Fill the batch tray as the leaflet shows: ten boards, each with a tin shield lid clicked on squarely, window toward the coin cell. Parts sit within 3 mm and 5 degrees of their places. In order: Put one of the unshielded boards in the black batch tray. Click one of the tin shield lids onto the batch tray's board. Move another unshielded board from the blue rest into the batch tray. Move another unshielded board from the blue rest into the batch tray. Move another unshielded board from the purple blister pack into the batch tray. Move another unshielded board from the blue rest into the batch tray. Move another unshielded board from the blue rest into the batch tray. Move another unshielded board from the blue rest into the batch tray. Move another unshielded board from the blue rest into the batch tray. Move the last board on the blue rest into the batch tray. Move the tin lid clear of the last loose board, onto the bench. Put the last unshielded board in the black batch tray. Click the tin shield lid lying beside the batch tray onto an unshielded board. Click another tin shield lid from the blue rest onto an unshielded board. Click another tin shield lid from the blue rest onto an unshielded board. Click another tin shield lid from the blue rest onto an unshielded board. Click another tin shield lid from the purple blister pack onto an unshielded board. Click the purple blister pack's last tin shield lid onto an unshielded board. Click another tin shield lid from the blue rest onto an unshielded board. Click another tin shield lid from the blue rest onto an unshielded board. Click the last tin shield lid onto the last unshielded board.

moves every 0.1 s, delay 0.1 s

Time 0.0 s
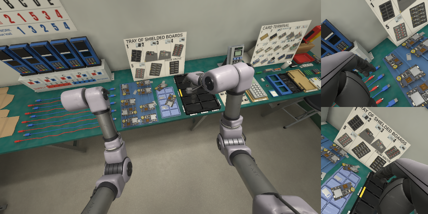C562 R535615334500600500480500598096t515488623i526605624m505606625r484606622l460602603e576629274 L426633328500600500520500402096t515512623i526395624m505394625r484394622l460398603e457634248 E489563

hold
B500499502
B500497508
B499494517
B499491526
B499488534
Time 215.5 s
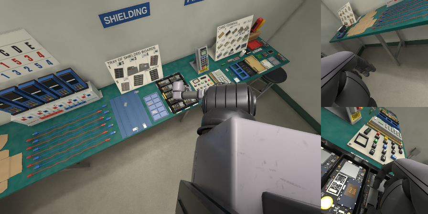C566 R556723383497600505595501530020t515522609i523570610m505545564r488542557l472539552e584628329 L448675157500600500597500476096t515512623i526395624m505394625r484394622l460398603e542617109 E424566

R500500500t500499500i500502501
Rt500498500i500502500
Rt500497500i500502500
Rt500497500
Ri500501500
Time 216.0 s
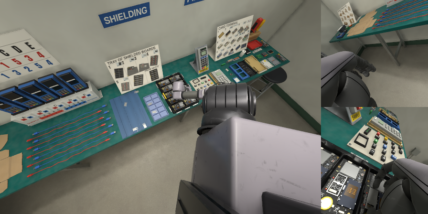C566 R556723383497600505595501530024t515520609i523572610m505545564r488542557l472539552e584628329 L448675157500600500597500476096t515512623i526395624m505394625r484394622l460398603e542617109 E424566

Rt500498500
R500500500499499499500
R500499500498499499500
R499498500497500499500
R499498501497500499500t500501500i500501500m500500502r500499501l500500501
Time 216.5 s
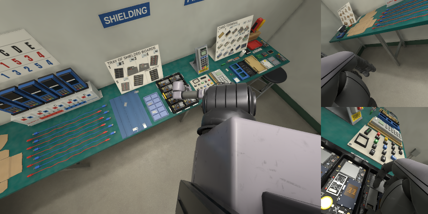C566 R556722383498600503595501530026t515517609i523573610m505545564r488542557l472539552e584628329 L448675157500600500597500476096t515512623i526395624m505394625r484394622l460398603e542617109 E424566

R500498501497500499500t500502500m500499505r500499505l500499504
Rm500500506r500498506l500499505
Ri500499500m500500506r500499506l500499505
Rm500500505r500499504
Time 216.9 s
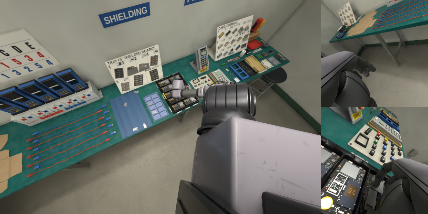C566 R556722383499600500595500530025t515519609i523574610m505544570r489541562l473538556e583627330 L448675157500600500597500476096t515512623i526395624m505394625r484394622l460398603e542617109 E424566

Rt501504500i500496500r500500503l500499503
Rt500507500i499493500
R500501500t500510500i499491500
Rt500509500i499490500
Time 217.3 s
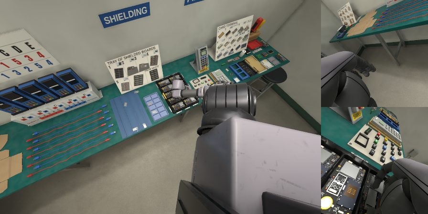C566 R556722383500600500595500530017t515524609i523568610m505544574r489540566l473537560e583627330 L448675157500600500597500476096t515512623i526395624m505394625r484394622l460398603e542617109 E424566

Ri499494499
Rt500504499i499494499
Rt500504500i500496500
Rt500495499i500498499l500500499
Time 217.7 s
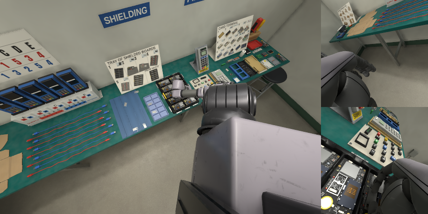C566 R556722383500600500595500530004t515532608i522559609m505544574r489540566l473537560e583627330 L448675157500600500597500476096t515512623i526395624m505394625r484394622l460398603e542617109 E424566

Rt501499499i500495498m500500498r500500498l500500498
Rt500501500i500499500m500500501r500500501l500501500
Rm500500501r500500501l500500501
Rt500505500l500500501
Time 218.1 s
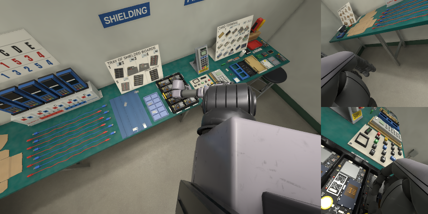C566 R556722383500600500595500530002t516532608i522556609m505544574r489540566l473538559e583627330 L448675157500600500597500476096t515512623i526395624m505394625r484394622l460398603e542617109 E424566

Rt500502499i500498499m500500499r500500499
Rt500501500i500500501m500499500r500499500
Rt500503500i500497500
Rt500504501i500496501m500500501
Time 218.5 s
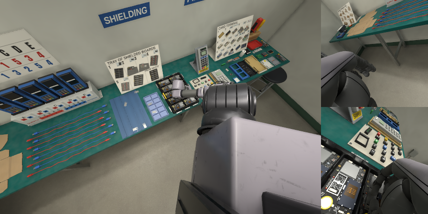C566 R556722383500600500595500530000t516535608i522555610m505543574r489540566l473538560e583627330 L448675157500600500597500476096t515512623i526395624m505394625r484394622l460398603e542617109 E424566

Rt500504501i500495500
Rt500504500i500496500r500501500
R500502500t500504500
R500506499t500502499i500498499m500500499
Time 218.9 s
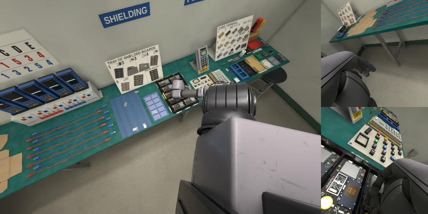C566 R556722383500600500595500530000t515540609i521551610m505544575r489540566l473538560e583628330 L448675157500600500597500476096t515512623i526395624m505394625r484394622l460398603e542617109 E424566

R500508497t501503498i500496498m500500497r500500498l500500498
R501510496t501503498i500496497r500500497
R501512495t501504499i500495498m500500497r500500497l500500497
R501514493m500500497r500500497
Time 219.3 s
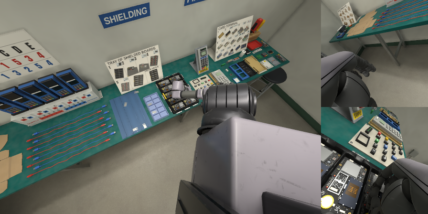C565 R556724383500600501595500531000t515540606i521549607m505544572r489540563l473538557e582629328 L448676157500600500597500476096t515512623i526395624m505394625r484394622l460398603e542618109 E424566

R501514492m500500497r500500497l500500498
Ri500497500m500500497r500500497l500500498
R501514492498501500500
Rm500500497r500501497l500500498
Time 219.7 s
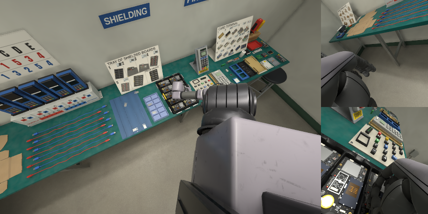C565 R556724383500600501595500531000t515540606i521549607m505544568r489540560l473538555e582630328 L448676157500600500597500477096t515512623i526395624m505394625r484394622l460398603e542618109 E424566

R501511494t501503501i500498501m500500498r500500499
R501506496t500498502i500503502m500500502r500500502l500500501
R500500498t500494503i501509503m500500506r500499506l500500505
R500495499t500492503i501511503m500500507r500499506
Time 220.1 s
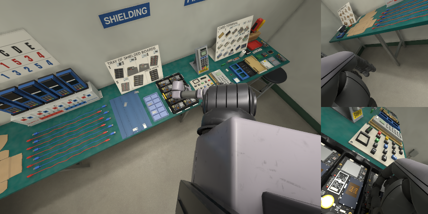C565 R556723383500600500595500530000t515539606i521552608m505543569r489540561l473537556e582629329 L448675157500600500597500476096t515512623i526395624m505394625r484394622l460398603e542618109 E424566

R501491498t500492502i501509502m500500505r500500505l500500504
R503489493t500496501
R503491491t500499500i500501500
R502496495
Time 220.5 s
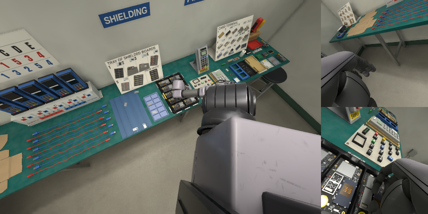C566 R557719380500600500595500530005t515532609i522561610m505543574r489540566l473537560e586625331 L448675157500600500597500476096t515512623i526395624m505394625r484394622l460398603e542617109 E424566

hold
hold
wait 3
R500501500
hold
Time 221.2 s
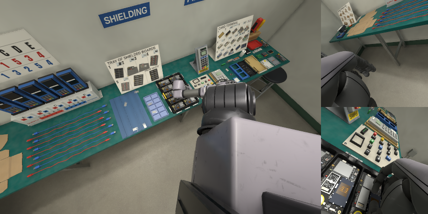C566 R557719380500600500595500530004t515532608i522561610m505543574r489540566l473537560e586625331 L448675157500600500597500476096t515512623i526395624m505394625r484394622l460398603e542617109 E424566

hold
hold
R498493499500497500500
R495486496500493500500
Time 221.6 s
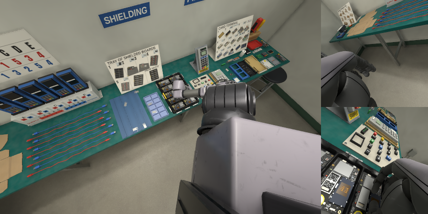C566 R557718380500600500595500532004t515532608i522561610m505543574r489540566l473537560e587624331 L448675157500600500597500476096t515512623i526395624m505394625r484394622l460398603e542617109 E424566

R487488490500483500500
R479494484500473500500t500498500i500501500
R474497480500468500500t500495500i500505500
R472498480500466500500t500495500
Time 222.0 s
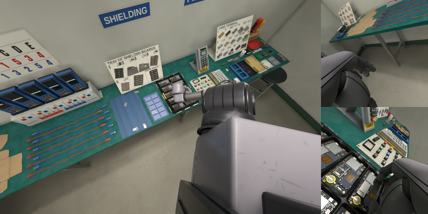C566 R549714374500600500578500562007t515531608i522562610m505543574r489540566l473537560e592624326 L448675157500600500597500476096t515512623i526395624m505394625r484394622l460398603e542618109 E424566

R472499481500467501500t500496500i500504500
R473499480500467501500
R473499480501466501500
R473499480501466501500
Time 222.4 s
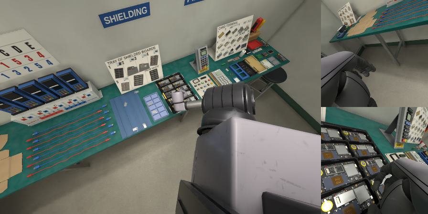C566 R537714366500600500539500592013t515527608i523566610m505543574r489540566l473537560e595628315 L448675157500600500597500476096t515512623i526395624m505394625r484394622l460398603e542618109 E424566

R473500480500467501500
R472500480500466500500
R473500481500466501500
R473500481499466501500
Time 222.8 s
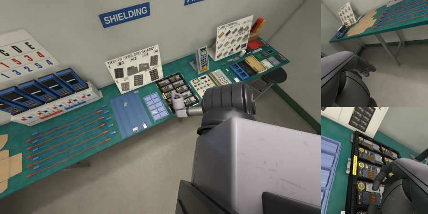C566 R525713357500600500490500599013t515527608i523566610m505543574r489540566l473537560e598630308 L448675157500600500597500476096t515512623i526395624m505394625r484394622l460398603e542618109 E424566

R473500481499466501500
R472500480500466501500
R473500480500466501500
R473500480499466501500
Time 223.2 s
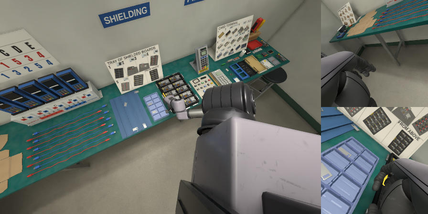C566 R514713349500600501443500582013t515527608i523566610m505543574r489540566l473537560e598630306 L448675157500600500597500476096t515512623i526395624m505394625r484394622l460398603e542618109 E424566

R472500481499466501500
R472500481499466500500
R472500480499466500500
R472499480499466501500
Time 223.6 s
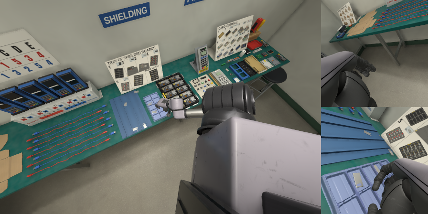C566 R502713340501600500410500544013t515527608i523566610m505543574r489540566l473537560e595633306 L448675157500600500597500476096t515512623i526395624m505394625r484394622l460398603e542618109 E424566

R472500481499466501500
R472500481499466500500
R471500480499465500500
R472500481499466500500
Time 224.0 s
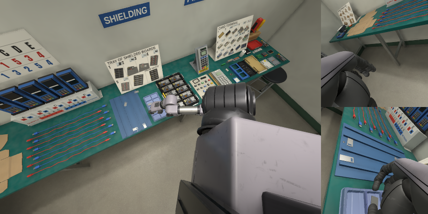C566 R490713332500600501400500495013t515527608i523566610m505543574r489540566l473537560e586637311 L448675157500600500597500476096t515512623i526395624m505394625r484394622l460398603e542618109 E424566

R472500481499467500500
R472500480499466500500
R472500480498466500500
R471500480498465500500
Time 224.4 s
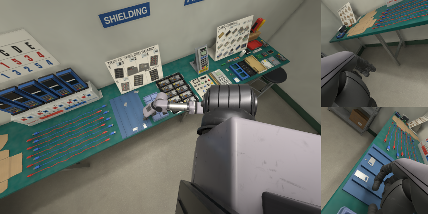C566 R479714323500600501415500448013t515527608i523566610m505543574r489540566l473537560e571643312 L448675157500600500597500476096t515512623i526395624m505394625r484394622l460398603e542618109 E424566

R471500480499466499500
R472500480499466499500
R472501479499466499500
R471501480499466500500
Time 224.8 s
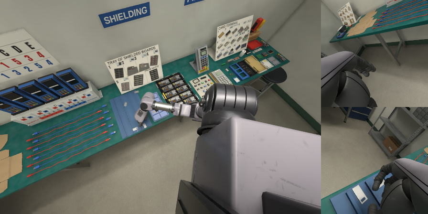C566 R467714315500600501451500413013t515527608i523566610m505543574r489540566l473537560e548649308 L448675157500600500597500477096t515512623i526395624m505394625r484394622l460398603e542618109 E424566

R472501480499466499500
R472501481500466499500
R472502481500467499500
R474502481500469499500
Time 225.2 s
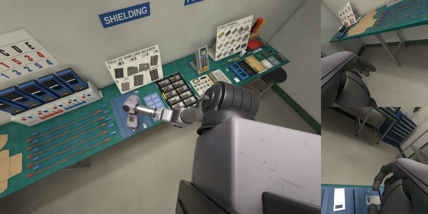C566 R455715307500600500498500400013t515527608i523566610m505543574r489540566l473537560e522647299 L448675157500600500597500477096t515512623i526395624m505394625r484394622l460398603e542618109 E424566

R479503484500475499500
R486503489500482500500
R493502495500491500500
hold
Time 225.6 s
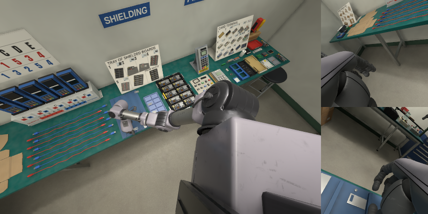C566 R448716302500600500526500403013t515527608i523566610m505543574r489540566l473537560e507643295 L448675157500600500597500476096t515512623i526395624m505394625r484394622l460398603e542618109 E424566

hold
hold
R502506501
R504512502
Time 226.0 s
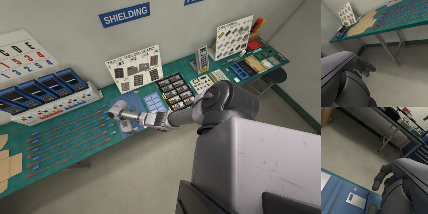C566 R449717302500600500526500403013t515527608i523566610m505543574r489540566l473537560e507642295 L448675157500600500597500476096t515512623i526395624m505394625r484394622l460398603e542617109 E424566

R505516503501500500500
R504516503
R502514502
R501509501
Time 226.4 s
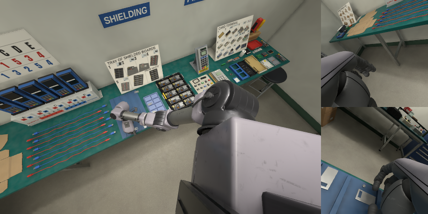C566 R450723303500600500526500403013t515527608i523566610m505543574r489540566l473537560e505641296 L448675157500600500597500476096t515512623i526395624m505394625r484394622l460398603e542617109 E424566

hold
R500501500
hold
Rt500502500i500498500
Rt500506500i499495500
Rt500505500
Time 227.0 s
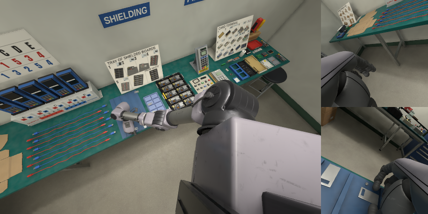C566 R450724303500600501526501403011t515528608i523565609m505543574r489540566l473537560e505641296 L448675157500600500597500476096t515512623i526395624m505394625r484394622l460398603e542617109 E424566

Ri499495500
Ri499495500
Rt500501500
Rt500499499i500499499r500500499
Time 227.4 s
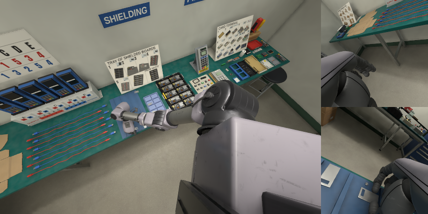C566 R450724303500600500526500403005t515531609i522560610m505543574r489540566l473537560e505641296 L448675157500600500597500476096t515512623i526395624m505394625r484394622l460398603e542617109 E424566

R500501500t501502498i500497498m500500497r500500497l500500498
R500500500
R500496500t501504499i500496499m500500497r500500497l500500497
R500491500m500500497r500500497
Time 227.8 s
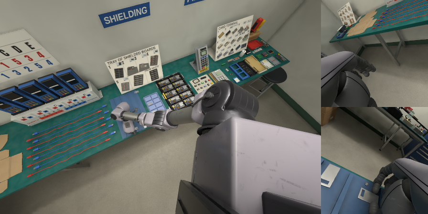C566 R450724303500600501526501403006t516531608i522560609m505543571r489540563l473537558e505641295 L448675157500600500597500476096t515512623i526395624m505394625r484394622l460398603e542617109 E424566

R500486500m500500497r500500497l500500498
R501484500t501505499i500495498m500500497r500500497l500500498
R500489500
Rm500500497r500501498l500500498
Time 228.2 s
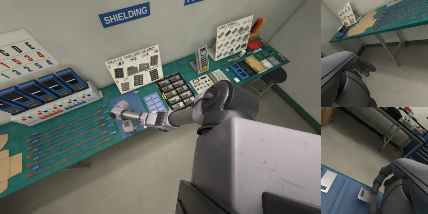C566 R450718303500600501526501403005t515531609i522559610m505544568r489540560l473537555e509643295 L448675157500600500597500476096t515512623i526395624m505394625r484394622l460398603e542617109 E424566

hold
hold
R503498504500503500500m500501499r500501499l500501499
R506497507500508500500
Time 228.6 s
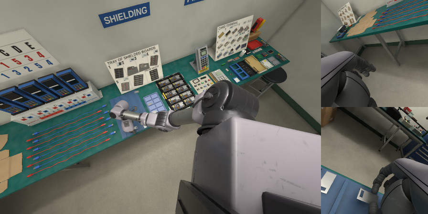C566 R451718303500600501524501403005t516531609i522559610m505544565r488542558l473538553e510644295 L448675157500600500597500476096t515512623i526395624m505394625r484394622l460398603e542617109 E424566

R511497512499513500500
R514497516499516500500
R516497518499518501500t500505498l500501499
R516498518500519501500
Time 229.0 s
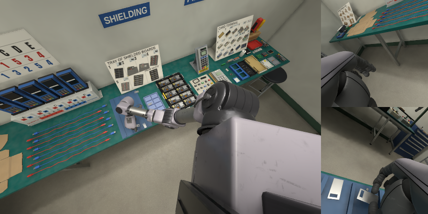C566 R456716310500600500502500400006t515531609i522559610m505545565r488542558l473539553e521647301 L448675157500600500597500476096t515512623i526395624m505394625r484394622l460398603e542617109 E424566

R517499517500519501500
R516499518499519501500
R516500518499518501500
R516500518499519500500
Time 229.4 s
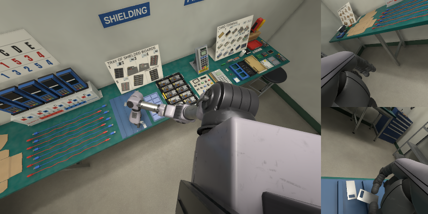C566 R463716317499600500474500403006t515531609i522559610m505545565r488542558l472539552e537648309 L448675157500600500597500476096t515512623i526395624m505394625r484394622l460398603e542617109 E424566

R516500517499519500500
R517499518499519501500
R516499519499519501500
R516500519500519501500
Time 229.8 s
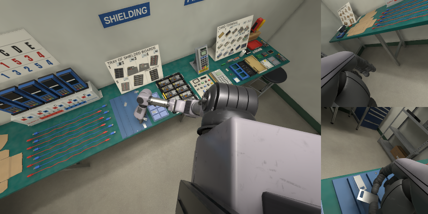C566 R470715325498600499448498415006t515531609i522559610m505545565r488542558l472539552e551645317 L448675157500600500597500476096t515512623i526395624m505394625r484394622l460398603e542617109 E424566

R516500518500519501500
R517500517499519501500
R517500518499519501500
R516500518499519500500
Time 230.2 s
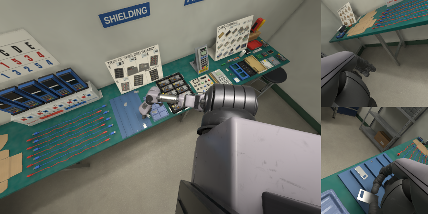C566 R477715333497600499426497433006t515531609i522559610m505545565r488542558l472539552e564640323 L448675157500600500597500476096t515512623i526395624m505394625r484394622l460398603e542617109 E424566

R516500518499518500500
R516501518500519501500
R516501518500519501500
R517501517499519500500
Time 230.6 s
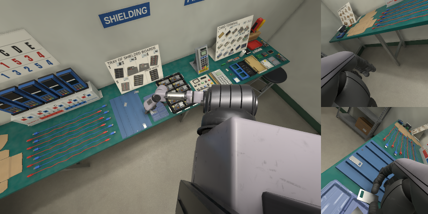C566 R483716340497600498410496456006t515531609i522559610m505545565r488542558l472539552e574634327 L448675157500600500597500476096t515512623i526395624m505394625r484394622l460398603e542617109 E424566

R516500518499519500500
R516500518500519501500
R516500517500519501500
R516501517499518500500
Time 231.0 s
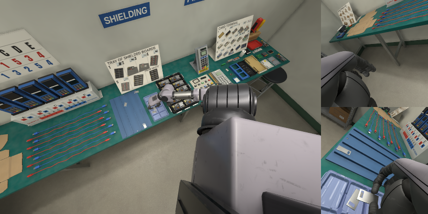C566 R490715348496600498401495484006t515531609i522559610m505545565r488542558l472539552e582629329 L448675157500600500597500476096t515512623i526395624m505394625r484394622l460398603e542617109 E424566

R516501518499518500500
R516501518499519500500
R516501517500519500500
R516501517500519500500
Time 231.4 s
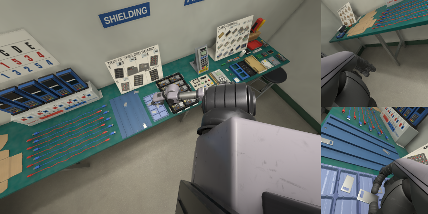C566 R497716356495600497401496512006t515531609i522559610m505545565r488542558l472539552e587626329 L448675157500600500597500476096t515512623i526395624m505394625r484394622l460398603e542617109 E424566

R516501517499519500500
R516502518499519500500
R515502518499519500500
R516502517499519500500
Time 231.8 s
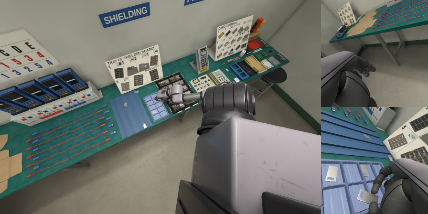C566 R504716364495600497408496539006t515531609i522559610m505545565r488542558l472539552e591625327 L448675157500600500597500476096t515512623i526395624m505394625r484394622l460398603e542617109 E424566

R516501517500519500500
R516502518500519500500
R515502518499519500500
R516502518499520500500
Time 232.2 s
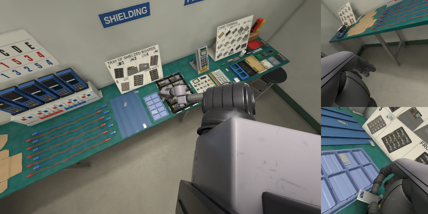C566 R511717371494600497422497563006t515531609i522559610m505545565r488542558l472539552e592623327 L448675157500600500597500476096t515512623i526395624m505394625r484394622l460398603e542617109 E424566

R516502518499520500500
R515502518499519500500
R515502518499519500500
R516502518498519500500
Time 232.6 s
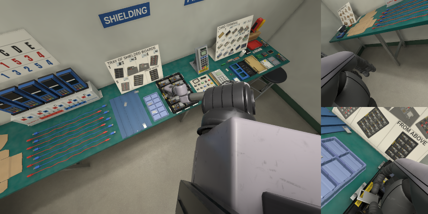C566 R518717379493600497444499583006t515531609i522559610m505545565r488542558l472539552e593622328 L448675157500600500597500476096t515512623i526395624m505394625r484394622l460398603e542617109 E424566

R516503517498519500500
R515504517499518500500
R511504513500514500500
R508504509500510500500
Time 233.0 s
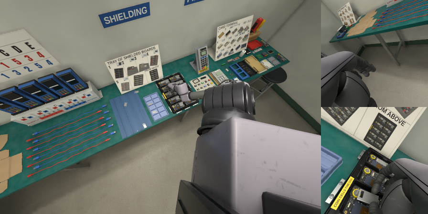C566 R524719386492600497466500594006t515531609i522559610m505545565r488542558l472539552e591622329 L448675157500600500597500476096t515512623i526395624m505394625r484394622l460398603e542617109 E424566

R504503504
R501502501500501499500
hold
hold
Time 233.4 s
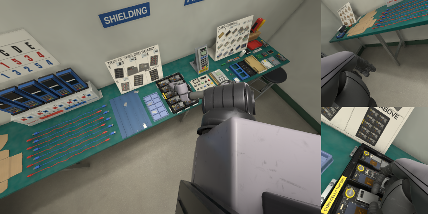C566 R525720387493600497470501595006t515531609i522559610m505545565r488542558l472539552e591623329 L448675157500600500597500476096t515512623i526395624m505394625r484394622l460398603e542617109 E424566

R500503500499501501500
R500505501498501502500
R500506500
R500506500499500501500t502504498i500496498
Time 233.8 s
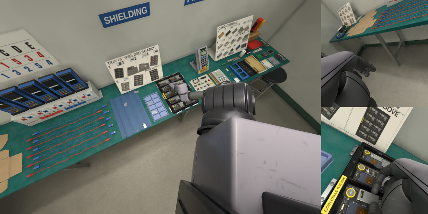C566 R525721387491599495471502596006t515531609i522559610m505545565r488542558l472539552e590625328 L448675157500600500597500476096t515512623i526395624m505394625r484394622l460398603e542617109 E424566

Rt501501499i500499499
Rt500499500i500501500
hold
Rt499499500i500502500
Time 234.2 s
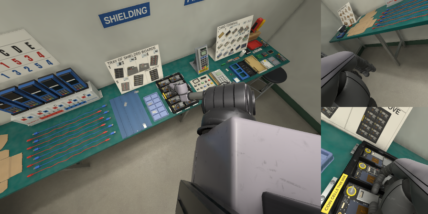C566 R525722387490599495471502596007t515530609i522560610m505545565r488542558l472539552e589625328 L448675157500600500597500476096t515512623i526395624m505394625r484394622l460398603e542617109 E424566

Rt500498500i501504500m500499503r500499503l500499502
Rt500499500
hold
Ri500503501l500500501
